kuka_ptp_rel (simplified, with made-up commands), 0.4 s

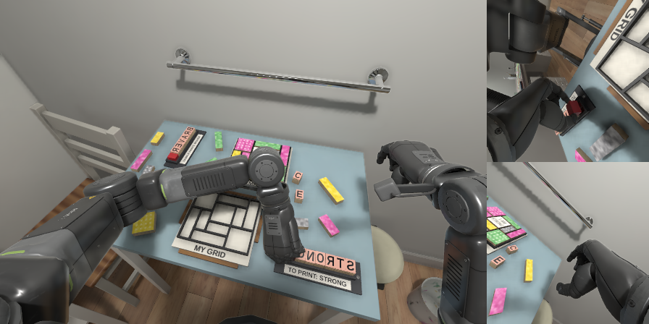R joints 27 16 -10 132 15 -93 12, 482 -179 190, 33 3 -94, 93 18 33, 34, tips 14 13 124, 15 80 125, 7 44 74, -10 40 66, -21 39 60. L joints 55 24 -68 103 92 -87 -119, 327 -19 48, 16 -48 -86, 98 2 17, 14, tips 16 -27 124, 16 -66 126, 7 -45 63, -10 -43 56, -22 -42 51. Torso joints 261. Base. Camera 103 21 588, 63 19 -75, 27 -96 -2

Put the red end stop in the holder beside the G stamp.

R: GRIP(33.4)
L: PTP_REL {A1 -0.85, A2 -0.32, A3 -0.34, A4 -0.88, A5 -0.45, A6 0.69, A7 -0.35}
L: GRIP(0.1)
